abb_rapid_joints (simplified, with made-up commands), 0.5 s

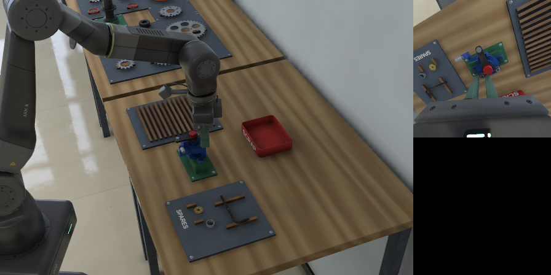R joints -28 31 80 0 68 23, 532 177 85, 0 -1 -100, -10 100 -1, 14. Torso joints 369. Base. Camera 662 -853 941, -9 77 -63, 100 8 -5
MoveAbsJ [-28.2,31.3,80.2,-0.5,68.4,22.9], v10, fine, tool0;
g_MoveTo 14.5;
Set_torso [368.9];
Set_base [0.0,0.0,0.0];

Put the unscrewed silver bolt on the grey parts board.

MoveAbsJ [-27.6,30.7,81.1,-0.3,68.0,85.2], v20, fine, tool0;
Set_base [0.1,0.2,0.0];
